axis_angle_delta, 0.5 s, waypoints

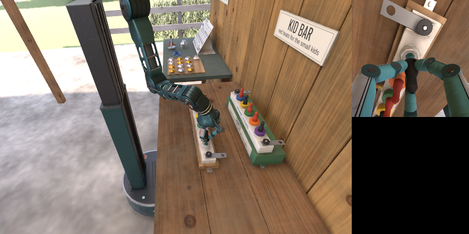R 337 -315 114, 0 0 -100, -98 19 0, 16, tips 0 -14 152, 15 9 152, -15 9 152. Base. Camera 155 -908 747, 5 77 -64, 99 -11 -5

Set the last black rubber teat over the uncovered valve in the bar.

position: 0.0 0.0 -0.7; rotation: -0.50 -0.69 0.52 0.3; gripper: 0.1; thumb: 0.0 0.6 -0.2; index: -0.5 -0.3 -0.2; middle: 0.6 -0.5 -0.3
base: 0.0 0.0 0.0
